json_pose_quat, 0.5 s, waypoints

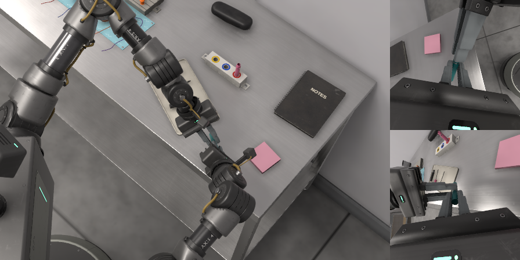R 585 243 964, -2 81 -59, 72 -40 -57, 14. L 580 275 948, 50 -31 -81, -86 -32 -41, 14. Camera 408 -462 2326, 8 49 -87, 100 -7 5
{"right": {"position": [0.585, 0.243, 0.964], "rotation": [0.420, -0.818, -0.354, -0.170], "gripper": 0.014}, "left": {"position": [0.580, 0.275, 0.948], "rotation": [0.030, -0.751, 0.583, -0.309], "gripper": 0.014}}

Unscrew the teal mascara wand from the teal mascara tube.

{"right": {"position": [0.586, 0.243, 0.965], "rotation": [0.243, -0.466, -0.762, -0.378], "gripper": 0.000}, "left": {"position": [0.580, 0.275, 0.949], "rotation": [0.030, -0.750, 0.584, -0.309], "gripper": 0.000}}
